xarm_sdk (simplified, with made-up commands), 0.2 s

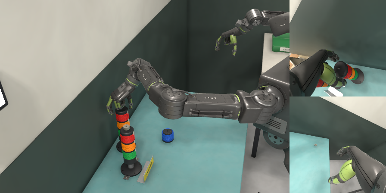R 464 -191 1116, 1 21 -98, 100 1 1, 83, tips 15 -2 124, 24 95 126, 7 96 125, -10 40 66, -22 39 60. L 571 449 1024, 2 0 -100, -38 -93 0, 73, tips 15 -2 124, 24 -89 125, 6 -90 125, -10 -40 61, -21 -40 55. Base. Camera -371 1116 1798, 64 -55 -53, -68 -73 -6
right.set_servo_cartesian([463.9, -191.0, 1116.2, 179.2, -12.3, 90.8])
right.set_gripper_position(731)
right.move_thumb(15.3, -2.0, 124.4)
right.move_index(24.1, 95.4, 125.7)
right.move_middle(6.7, 95.6, 125.2)
right.move_ring(-10.2, 40.0, 65.8)
right.move_little(-21.8, 38.9, 59.7)
left.set_servo_cartesian([571.4, 448.8, 1023.6, -179.8, -1.0, -22.3])
left.set_gripper_position(642)
left.move_thumb(15.4, -2.1, 124.4)
left.move_index(23.6, -89.5, 125.3)
left.move_middle(5.7, -89.7, 125.3)
left.move_ring(-9.7, -40.3, 61.2)
left.move_little(-21.4, -39.7, 55.3)
base.move(0.0, 0.0, 0.0)

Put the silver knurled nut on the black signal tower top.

right.set_servo_cartesian([463.8, -191.2, 1116.3, 179.2, -12.3, 90.8])
right.move_index(24.0, 95.8, 125.6)
right.move_middle(6.7, 96.6, 125.2)
right.move_ring(-10.2, 40.0, 65.7)
right.move_little(-21.5, 38.8, 59.7)
left.set_servo_cartesian([571.0, 449.2, 1025.1, -179.8, -1.0, -22.3])
left.set_gripper_position(628)
left.move_thumb(15.0, -3.5, 124.5)
left.move_index(23.6, -89.6, 125.3)
left.move_middle(5.7, -90.7, 125.2)
left.move_ring(-9.8, -40.6, 62.7)
left.move_little(-21.2, -39.7, 57.1)
